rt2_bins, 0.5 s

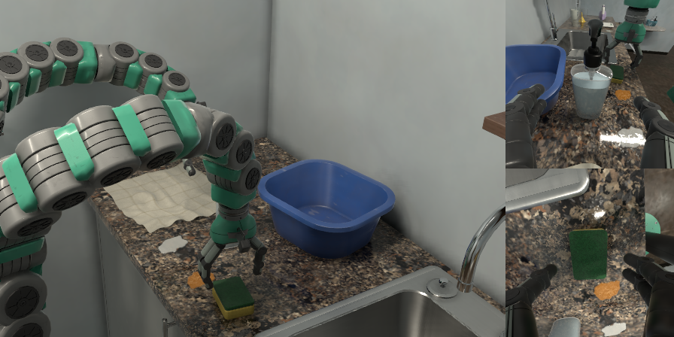R 485 -276 988, 0 0 -100, -97 25 0, 91, tips 0 -54 145, 12 54 146, -12 54 146. L 619 -12 1094, -3 -89 -46, -100 3 0, 122, tips 0 70 145, 12 -69 147, -12 -69 147. Camera -149 -1174 1817, 53 71 -47, 81 -59 3

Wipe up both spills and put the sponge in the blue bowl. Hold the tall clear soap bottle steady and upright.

0 129 128 93 128 128 128 93 128 127 128 128 127 128 128 127 128 128 99 117 86 129 128 38 128 126 128 128 131 128 128 131 128
